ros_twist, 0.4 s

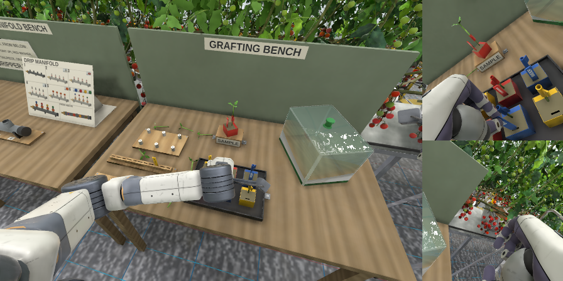R 549 -376 344, 35 -19 -92, 81 -43 40, 16, tips 17 25 107, 17 69 108, 6 43 74, -10 40 66, -22 39 60. L 481 67 124, 10 0 -100, -99 -13 -10, 0, tips 15 -40 124, 17 -53 126, 7 -44 66, -10 -41 59, -22 -40 54. Base. Head 15 45. Camera 129 21 665, 68 18 -71, 26 -97 0

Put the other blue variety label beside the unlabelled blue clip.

right_twist: {linear: {x: 0.000, y: 0.000, z: 0.000}, angular: {x: 0.00, y: 0.00, z: 0.00}}
right_gripper: {position: 0.016}
right_thumb: {thumb_x: 0.000, thumb_y: 0.000, thumb_z: 0.000}
right_index: {index_x: 0.000, index_y: 0.000, index_z: 0.000}
right_middle: {middle_x: 0.000, middle_y: 0.000, middle_z: 0.000}
right_ring: {ring_x: 0.000, ring_y: 0.000, ring_z: 0.000}
right_little: {little_x: 0.000, little_y: 0.000, little_z: 0.000}
left_twist: {linear: {x: 0.000, y: 0.000, z: -0.009}, angular: {x: 0.00, y: 0.00, z: 0.00}}
left_gripper: {position: 0.000}
left_thumb: {thumb_x: 0.000, thumb_y: 0.000, thumb_z: 0.000}
left_index: {index_x: 0.000, index_y: 0.000, index_z: 0.000}
left_middle: {middle_x: 0.000, middle_y: 0.000, middle_z: 0.000}
left_ring: {ring_x: 0.000, ring_y: 0.000, ring_z: 0.000}
left_little: {little_x: 0.000, little_y: 0.000, little_z: 0.000}
cmd_vel: {linear: {x: 0.000, y: 0.000}, angular: {z: 0.000}}
head: {pan: 0.00, tilt: 0.00}
